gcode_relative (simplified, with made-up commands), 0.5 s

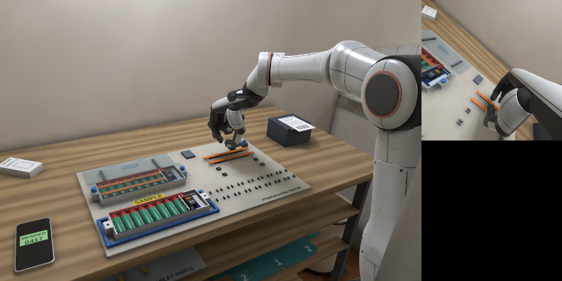R 658 103 891, -3 0 -100, 92 40 -2, 3, tips 24 49 155, 25 85 157, 9 62 105, -14 57 94, -30 55 85. Base. Camera -213 385 1360, 86 -23 -45, -24 -97 4

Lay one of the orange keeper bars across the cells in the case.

G91 G1 X42.6 Y-32.6 Z-34.6 A0.9 B-1.3 C-13.5 S2.7
